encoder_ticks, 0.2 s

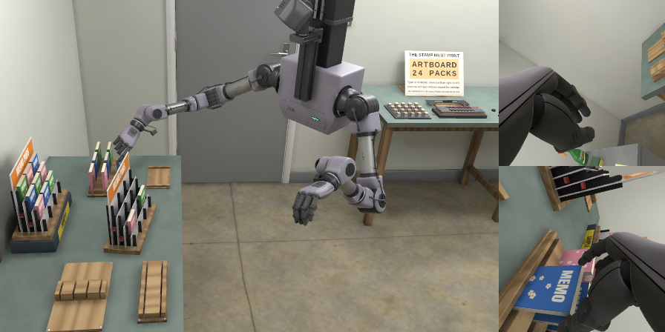R joints 5 57 83 75 -38 -73, 546 -620 118, 50 -40 -77, 69 72 8, 57, tips 15 -3 124, 25 95 126, 5 43 74, -11 40 66, -27 38 60. L joints 9 25 131 11 -69 0, 539 355 294, 55 21 -80, -83 24 -51, 14, tips 15 -32 124, 22 -62 125, 5 -61 125, -12 -62 122, -31 -63 110. Torso joints 463. Base. Camera 1601 1037 1189, -66 -57 -50, -68 73 6
2100,2697,2995,2905,1620,1215,57,15,-3,124,25,95,126,5,43,74,-11,40,66,-27,38,60,2148,2337,3543,2176,1268,2043,14,15,-32,124,22,-62,125,5,-61,125,-12,-62,122,-31,-63,110,463,0,0,2048

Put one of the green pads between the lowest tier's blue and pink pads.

2100,2697,2996,2904,1620,1216,50,15,2,124,25,90,126,5,43,73,-11,40,66,-27,38,59,2148,2338,3543,2176,1268,2044,15,15,-32,124,22,-63,125,5,-61,125,-12,-62,122,-31,-62,109,463,0,0,2048
